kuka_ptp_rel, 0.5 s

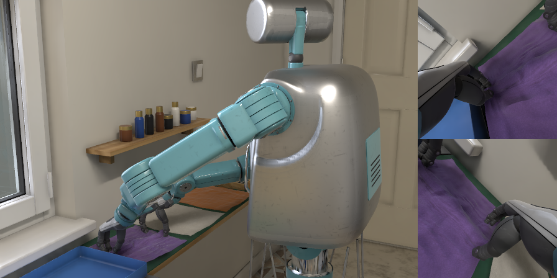R joints 39 8 -55 69 2 -61 55, 547 -61 15, 0 -1 -100, 100 -1 0, 63, tips 14 4 124, 21 77 125, 4 87 125. L joints 61 24 -92 72 23 -49 76, 564 134 16, 0 0 -100, -100 1 0, 0, tips 16 -48 121, 20 -62 125, 4 -57 123. Torso joints 339. Base. Camera -358 1262 678, 46 -86 -21, -89 -47 -1

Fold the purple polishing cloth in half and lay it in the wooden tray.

R: PTP_REL {A1 -0.10, A2 0.12, A3 0.01, A4 0.51, A5 -0.05, A6 -0.32, A7 0.04}
R: GRIP(1.3)
R: SET_thumb({thumb_x 0.8, thumb_y 22.5, thumb_z -5.5})
R: SET_index({index_x 0.1, index_y -18.5, index_z -3.2})
R: SET_middle({middle_x -0.1, middle_y -15.4, middle_z -1.3})
L: PTP_REL {A1 -0.01, A2 0.08, A3 0.00, A4 0.22, A5 -0.10, A6 -0.12, A7 0.10}
L: GRIP(0.3)
